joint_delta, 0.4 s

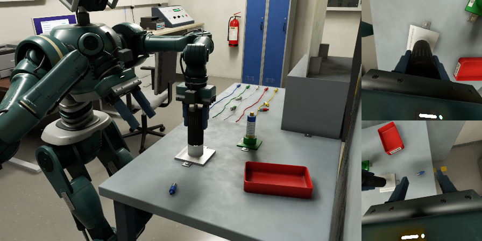R joints 49 58 -23 136 -119 104 49, 432 -266 208, 64 3 -77, 5 -100 1, 67. L joints 94 5 -89 77 -87 93 164, 471 -41 115, 0 0 -100, 100 2 0, 49. Torso joints 393. Base. Camera 845 -854 494, -43 82 -38, 89 46 -1

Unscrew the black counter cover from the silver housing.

R499500500500499499500500 L504499503496503505499515 B500500500
